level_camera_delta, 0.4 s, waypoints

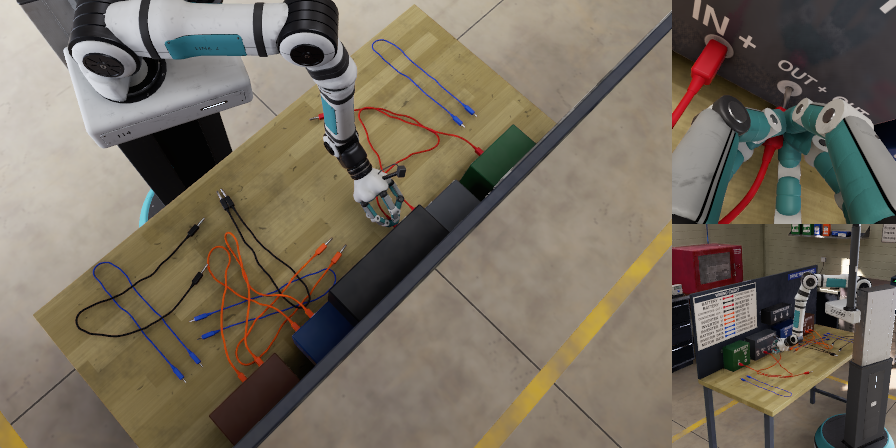R 196 1294 431, 56 53 -64, -83 27 -50, 4, tips 0 -7 143, 8 -2 144, 4 7 144, -4 14 145, -11 -10 145. Base. Camera 1351, 4 95 31, 100 -4 0

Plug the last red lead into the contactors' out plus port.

R507500493500500500508t500515489i475507479m486478479r513474478l525516479 B500500500
